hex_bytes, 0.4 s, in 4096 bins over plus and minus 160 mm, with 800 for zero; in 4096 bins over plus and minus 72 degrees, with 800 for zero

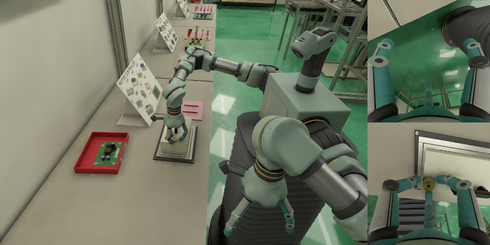R -33 716 814, 0 100 0, 49 0 87, 37, tips 0 -27 146, 23 13 146, -24 14 147. L 176 512 315, 0 100 0, -5 0 100, 142, tips 0 82 147, 71 -41 147, -71 -41 147. Base. Camera 823, 1 61 79, 100 -1 0

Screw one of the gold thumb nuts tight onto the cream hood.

8047F47F97FF7FC2ECBC5800800800800800800800800800800800800800800800000800800800800800800800800800800800800
